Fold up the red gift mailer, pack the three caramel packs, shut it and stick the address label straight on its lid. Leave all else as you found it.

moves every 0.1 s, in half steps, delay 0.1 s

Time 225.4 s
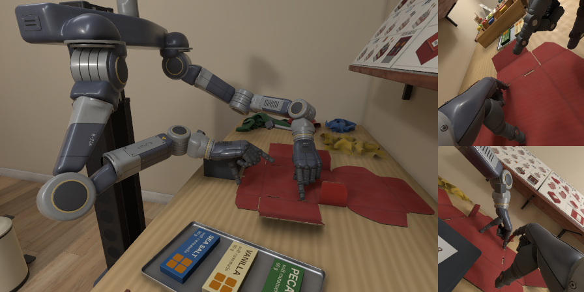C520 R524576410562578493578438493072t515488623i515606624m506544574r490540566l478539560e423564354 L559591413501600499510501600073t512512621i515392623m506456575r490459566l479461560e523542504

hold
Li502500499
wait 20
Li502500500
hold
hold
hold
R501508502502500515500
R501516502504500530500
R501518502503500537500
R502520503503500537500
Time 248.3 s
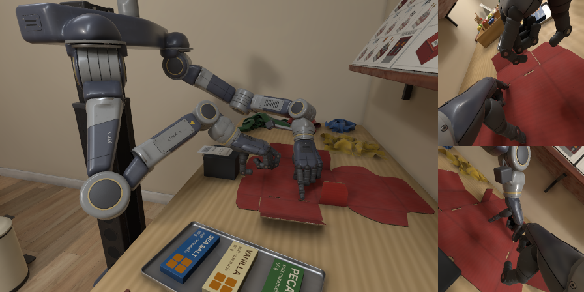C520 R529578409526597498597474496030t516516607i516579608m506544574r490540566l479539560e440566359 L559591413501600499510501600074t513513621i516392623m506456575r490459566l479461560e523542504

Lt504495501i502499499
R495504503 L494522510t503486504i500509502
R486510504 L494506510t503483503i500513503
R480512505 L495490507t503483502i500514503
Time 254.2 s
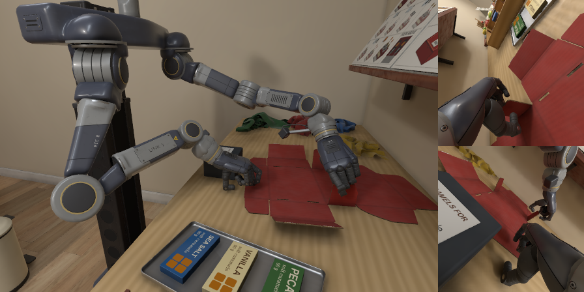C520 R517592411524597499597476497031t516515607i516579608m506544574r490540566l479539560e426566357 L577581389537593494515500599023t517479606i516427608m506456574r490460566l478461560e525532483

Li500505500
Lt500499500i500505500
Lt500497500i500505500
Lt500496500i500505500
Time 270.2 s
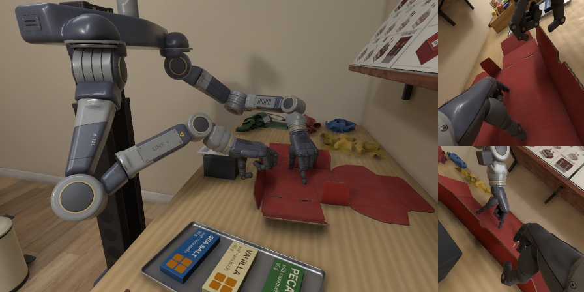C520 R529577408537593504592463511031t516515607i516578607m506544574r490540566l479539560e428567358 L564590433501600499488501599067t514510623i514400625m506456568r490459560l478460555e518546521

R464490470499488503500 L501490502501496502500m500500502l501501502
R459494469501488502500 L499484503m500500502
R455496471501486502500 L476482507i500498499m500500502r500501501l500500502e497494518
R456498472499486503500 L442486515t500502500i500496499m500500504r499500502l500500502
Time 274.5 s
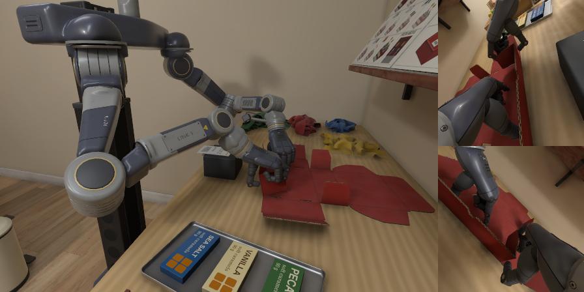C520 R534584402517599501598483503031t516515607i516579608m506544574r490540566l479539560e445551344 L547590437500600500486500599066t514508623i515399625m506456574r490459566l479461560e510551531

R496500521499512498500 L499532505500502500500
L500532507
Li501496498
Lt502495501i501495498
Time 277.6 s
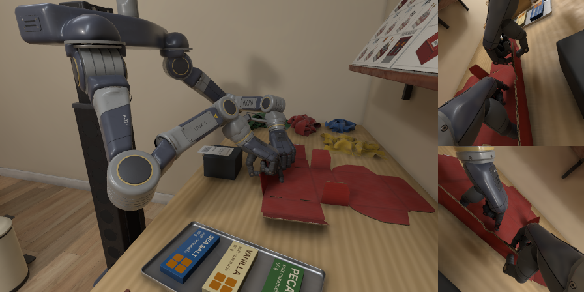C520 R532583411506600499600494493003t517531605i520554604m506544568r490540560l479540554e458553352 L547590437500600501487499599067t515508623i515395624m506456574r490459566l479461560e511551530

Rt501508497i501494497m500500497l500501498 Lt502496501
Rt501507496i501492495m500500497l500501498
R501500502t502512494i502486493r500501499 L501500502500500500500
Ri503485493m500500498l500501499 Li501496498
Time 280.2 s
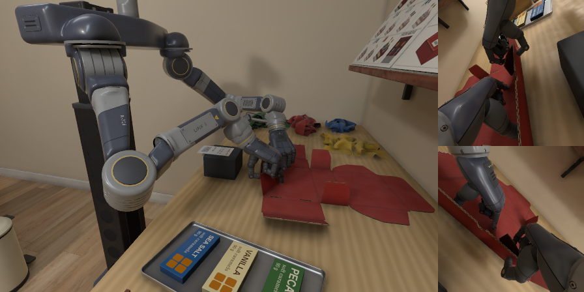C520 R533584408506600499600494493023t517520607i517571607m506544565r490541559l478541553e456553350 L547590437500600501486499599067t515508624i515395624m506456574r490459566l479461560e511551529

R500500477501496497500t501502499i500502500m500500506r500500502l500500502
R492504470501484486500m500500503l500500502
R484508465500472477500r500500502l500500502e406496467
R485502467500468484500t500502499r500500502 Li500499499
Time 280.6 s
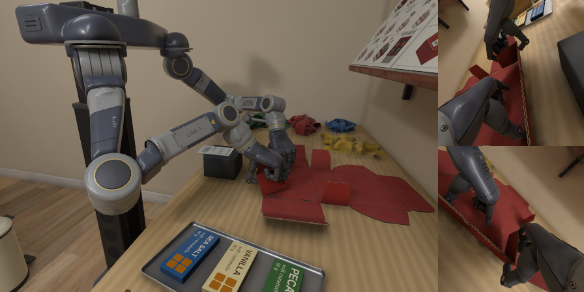C520 R533584402510599500599490499032t516514608i516578607m506544575r490541562l478540557e448554347 L547590437500600501486499599068t515508624i516395624m506456574r490459566l479461560e510551529

R490490467500470496500r500500502
R492464470500468500500r500500502l501500501
R494448474502466499500r500500502
R501462469505462497500 Li500498499
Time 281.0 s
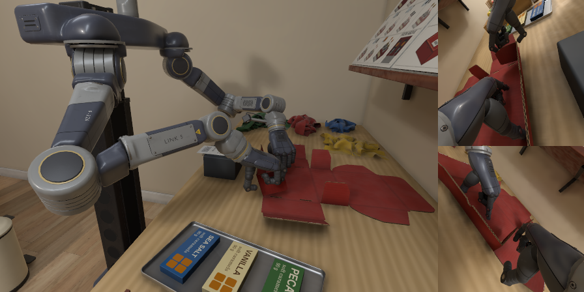C520 R530581394517598503596483523030t516516607i516578607m506544574r490541565l478539559e436544337 L547590437500600501487499599068t515508623i515396624m506456574r490459566l479461560e510551529

R507486461509460495500
R512496456509462492500
R513496455509462492500
R514494457511462491500e495550519
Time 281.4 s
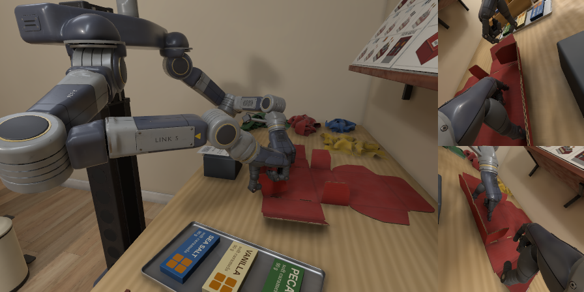C520 R531576386519597513585477548030t516516607i516578607m506544574r490541566l479539560e432530330 L547590436500600501487499599068t515508623i515396624m506456574r490459566l479461560e510551529

R513496458511458491500e510568529 Li501498499
R512498449512450488500
R515496443514444487500 Li501498499
R516494444514444487500
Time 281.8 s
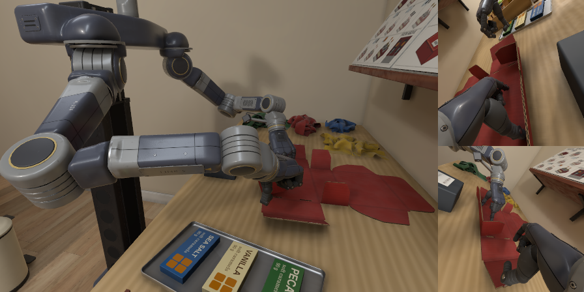C520 R534575375519594528563466570030t516516607i516578607m506544574r490541566l479539560e435540335 L547590437500600501487499599068t515508623i515395624m506456574r490459566l479461560e510551529

R517500450512448488500
R517522469515458489500 Lt504496501
R516540488517470490500
R511534498512482493500
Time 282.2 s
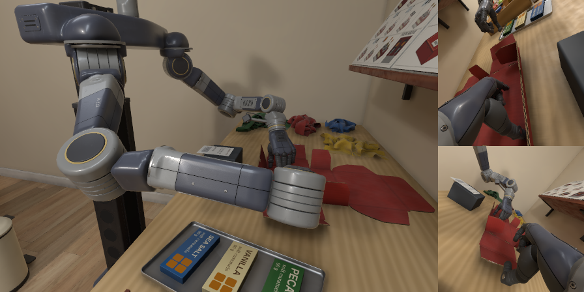C520 R537576365514588546529452583030t516516607i516578607m506544574r490541566l479539560e454539339 L547590436500600501487499599068t515509623i515396624m506456574r490459566l479461560e510551530

hold
hold
hold
hold
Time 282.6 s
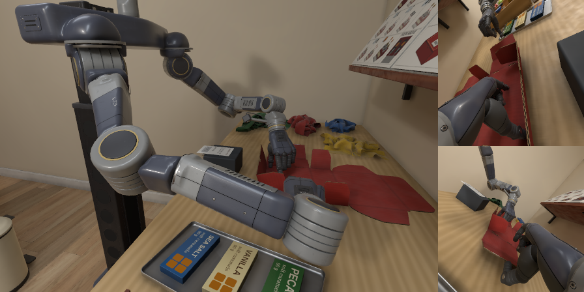C520 R539580365513585552520447582030t516516607i516578607m506544574r490541566l479539560e461539343 L547590437500600501487499599068t515508623i515395624m506456574r490459566l479461560e510551530

R503518505494500501500 Li500498499
R505534509492500502500
R505534513e506504506
R505526516e505502504
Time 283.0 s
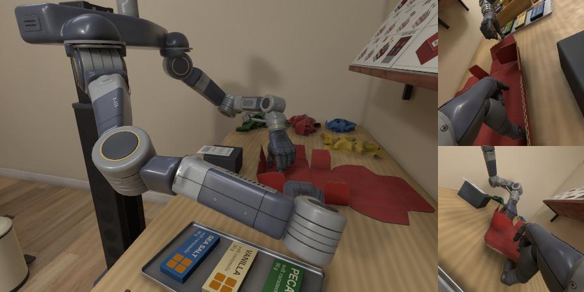C520 R539584366512586549521449584030t516516607i516578607m506544574r490541566l479539560e462540343 L547590437500600501487499599068t515508623i515395624m506456574r490459566l479461560e510551530

R505510516498500501500e500504504
R504498519e496504500 Lt504497500
R503496512
R501498506
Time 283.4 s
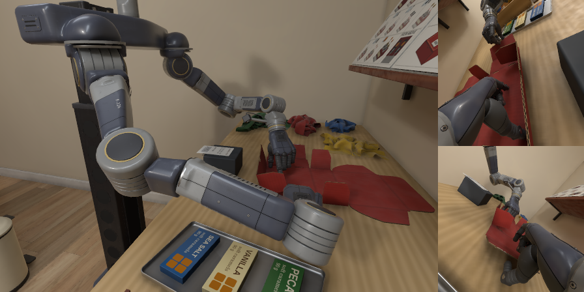C520 R540587369512587548521450584030t516516607i516578607m506544574r490541566l479539560e462540344 L547590437500600501487499599068t515508623i515395624m506456574r490459566l479461560e510551530

hold
Lt504496501
Rt500503499i500496500
Rt500505499i500495500
R501500502
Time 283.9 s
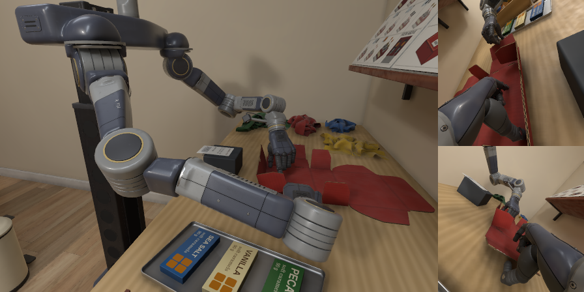C520 R540586369512587548521450584029t516516607i516578607m506544574r490541566l479539560e462540344 L547590437500600502487499599068t515508623i515395624m506456574r490459566l479461560e510551530

Rt501504500i501495500
Rt501503500i501495500
hold
Rt500502500i500495500
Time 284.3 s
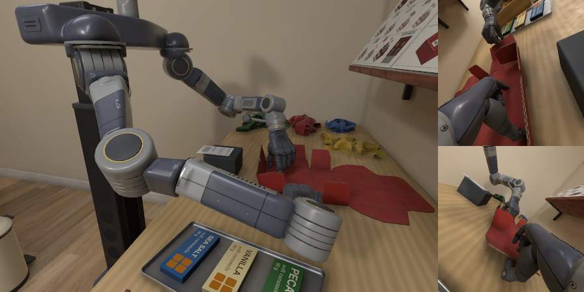C520 R540586369512587548521450584021t516521606i517571607m506544574r490541566l479539560e462540344 L547590437500600501487499599068t515508623i515395624m506456574r490459566l479461560e510551530

Ri500495500
Rt500503500 Li500499499
Rt501504500i501495500
Rt501504500i501495500
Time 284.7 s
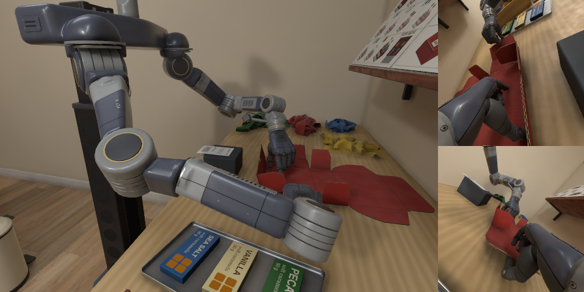C520 R540586369512587548521450584016t516524606i517566607m506544574r490541566l479539560e462540344 L547590437500600501487499599068t515508623i515395624m506456574r490459566l479461560e510551530

Rt501504500
Rt500504500i500495500
Rt500504500i500496500 Li501499499
Rt500504500i500495500 Li501499499
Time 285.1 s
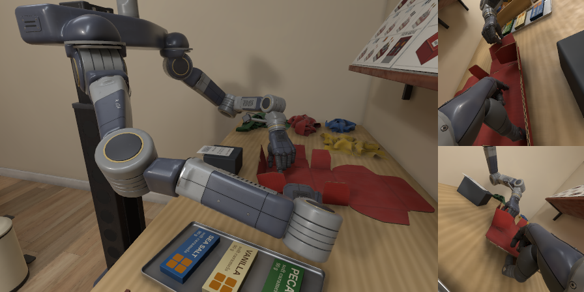C520 R540586369512587548521450584009t517528606i518560607m506544574r490541566l479539560e462540344 L547590437500600501487499599068t515508623i515395624m506456574r490459566l479461560e510551530

Rt500504500i500495500 Li501499499
Rt500504500i500495500
Rt500504500i500495500 Li500499499
Ri500496500
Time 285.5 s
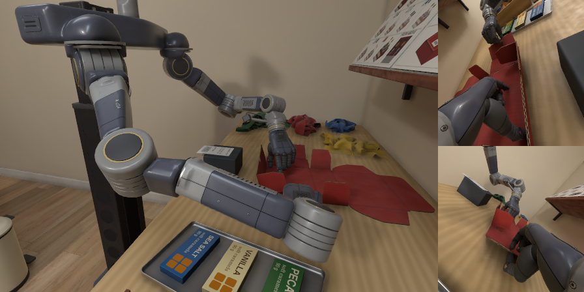C520 R540586369512587548521450584001t517533607i519555608m507544574r490541566l479539560e462540344 L547590437500600501487499599068t515508623i515395624m506456574r490459566l479461560e510551530

Rt501503498i501497498m500500499r500500499l500500499 Li500500499
Rt501509494i502492494m500500497r500500497l500500498
Rt502515490i503487489l500500497
Rt502515491i503486490m500500497r500500497
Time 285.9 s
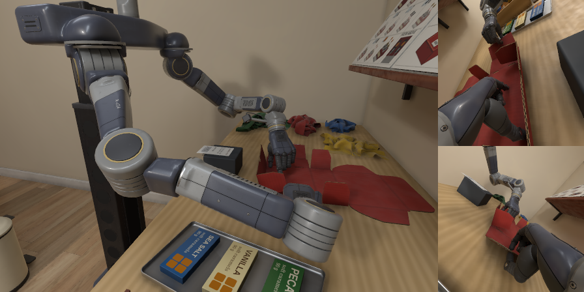C520 R540586369512587548521450584000t518534606i520553608m507544573r490541565l479539559e462540344 L547590437500600501487499599068t515509623i515395624m506456574r490459566l479461560e510551530

R500498500t502516491i502485490m500500497r500500497l501501497
R500494500497502499500m500500497
R501482506491502501500m500500497r500500497l501501498
R503468512484500505500m500500497r500500497l500500498
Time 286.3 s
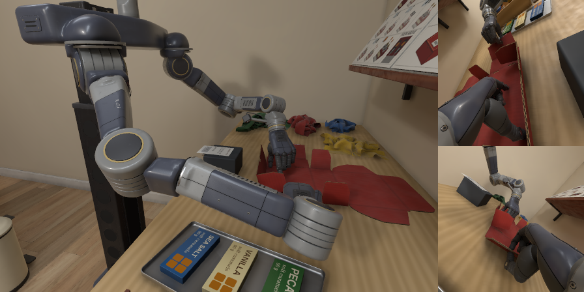C520 R540586370512587548521450584000t517536606i519552607m507544569r490540561l479540555e461541343 L547590437500600501487499599068t515508623i515395624m506456574r490459566l479461560e511551530

R507454524476500507500
R509444536470502508500i503484489m500500497r500501497l500500498
R513440550464502509500e511442480
R515444561462500510500t502516492i503484488m500501497l500501498e527430487
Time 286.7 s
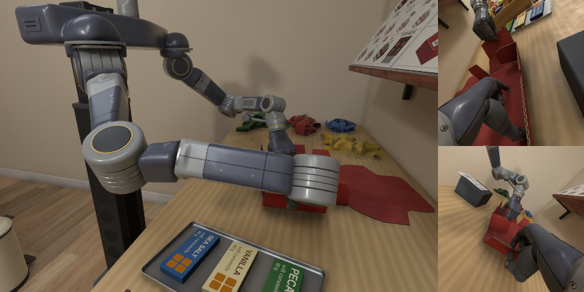C520 R541577375509594533523466591000t517537605i519551608m507544566r490541558l479540553e459535340 L547590437500600501487499599068t515508623i515395624m506456574r490459566l479461560e510551530

R515452570461500509500
R516464572464500509500r499501499
R516476572466500508500t502515492i503483487l500501499
R515484570466500508500e563440533 Li501499499
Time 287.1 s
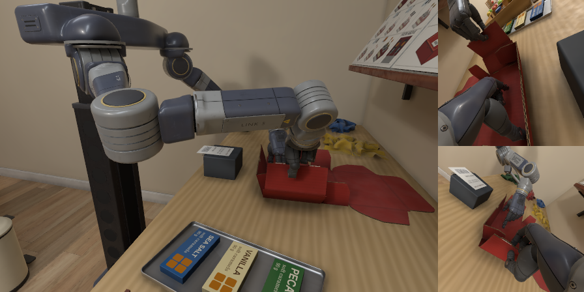C520 R544567388501600505525495597000t517538605i519551609m507545563r490541557l478541551e467521339 L547590437500600501487499599068t515509623i515395624m506456574r490459566l479461560e510551530

R515492565467500507500e560446539 Li501499499
R514500559472500507500e556458544 Li501499499
R509504536482500506500
Ri504483485r500501500
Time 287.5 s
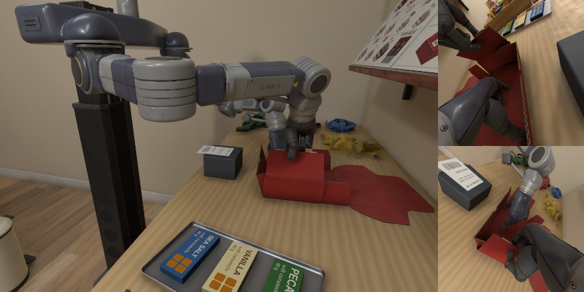C520 R547564401495598480525521595000t517538605i519551609m507545563r490542556l478542551e480509347 L547590437500600501487499599068t515509623i515395624m506456574r490459566l479461560e510551530

R500502500
hold
hold
R495500471514498496500t502511495i503486490
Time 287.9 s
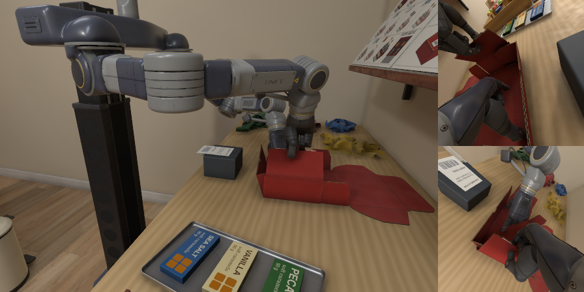C520 R547564402494597477525524594000t517538605i519551609m507545563r490543556l478542551e482508349 L547590437500600501487499599068t515508623i515395624m506456574r490459566l479461560e511552530

R488500440528498493500t501504499i501495497 Li500500499
R484506428533500493500t500499500i500501500 Li500500499
R486512432533500493500t500498500i500502501e440552465
R487518438534500492500t500496501i500504501e446554476
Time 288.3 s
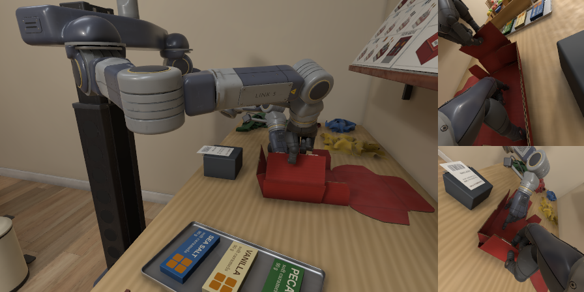C520 R545565392499600492525508596000t517537606i519551609m507545563r490543556l478542551e472515341 L547590437500600502487499599068t515508623i515395624m506456574r490459566l479461560e511552530

R486520441534500492500t500495501i499505500e451554484 L498528508
R488514447533500493500t499489501i498515499m500499505r500498503l500498504e463546492 L498516508
R491500452526500494500t498482501i497521498m500499506r500497504l500499503 L496498509
R491466461516500495500t498485503i498520498m500500507r500498506l501498506 L498470508
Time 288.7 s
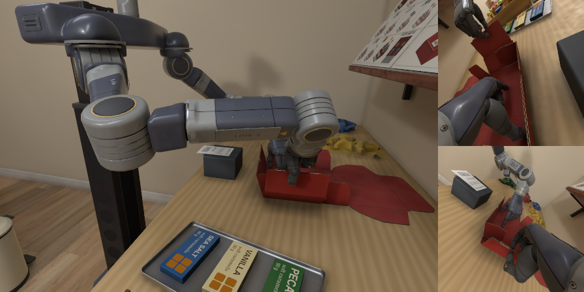C520 R542568380505598518525481595005t517531607i518558609m507545563r490542557l478542551e461526337 L547590437500600502487498599067t515508623i515395624m506456574r490459566l479461560e510551530

R491438473508500498500t499490501m500500506l501500503 L499448505t501499500
R490452487t500497499m500500505l500500503 L497458502t498503501i500499500e512482505
R494484497t500499498r500500502l500500502 Lt497504501i500499500e506490503
Rm500500502r500500502 Lt497503500
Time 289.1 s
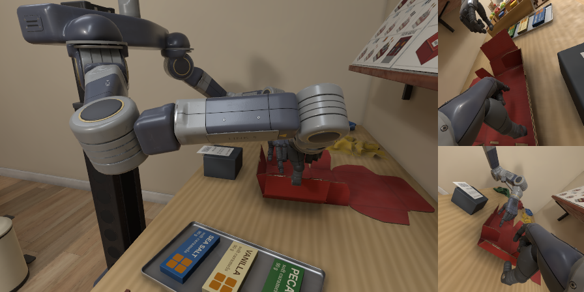C520 R541559374507596526524473593030t515516608i516578607m507544572r490540562l478540556e459525336 L546583438500600500486500599063t518505624i515399625m506456574r490459566l479461560e512549531

Rr500500502
Rr500500502l501500501
hold
R496498500
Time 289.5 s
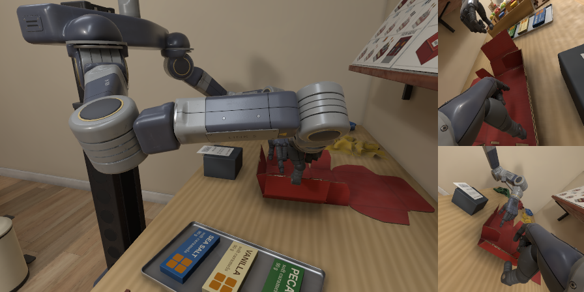C520 R541559374507596526524473593030t515516607i516578607m507544574r490540565l478540558e459525336 L547583438500600500487500599066t515508624i515398625m506456574r490459566l479461560e512548531

R496498500r500500501l500499501
hold
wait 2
R497500502t501498504i500503506m499500505
Rt504491512i501512514m498504522
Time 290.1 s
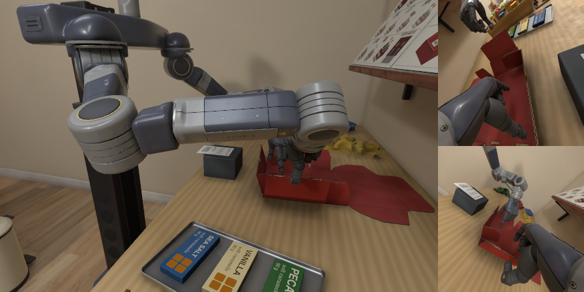C520 R541559374507596526524473593030t515516607i516578607m507544574r490540566l478539560e459525336 L547583438500600500487500599067t515508624i515398625m506456574r490459566l479461560e512548531

Rt500482516i502521516m498526543
Rt497476512i504522510m500552545
Rt498482505i505514503m501553528
Rt500489500i504502501m501534510
